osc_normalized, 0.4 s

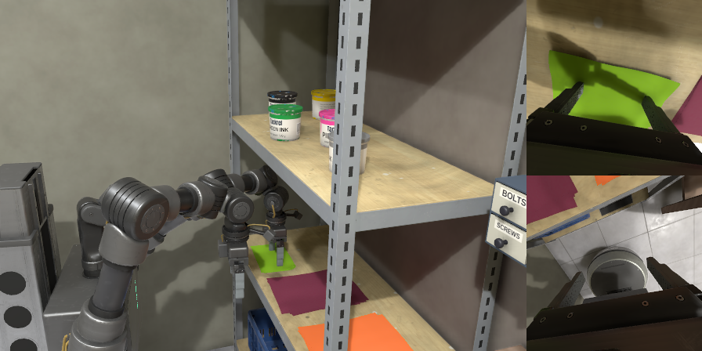R 404 -66 731, 0 0 -100, 0 -100 0, 110. L 582 338 579, 0 0 -100, 6 -100 0, 104. Camera 289 -1191 1407, 15 93 -33, 99 -16 0

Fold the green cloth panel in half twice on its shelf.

[0.000, 0.000, 0.000, 0.000, 0.000, 0.000, -1.00, 0.000, 0.000, 0.000, -0.003, -0.008, -0.003, -0.54]
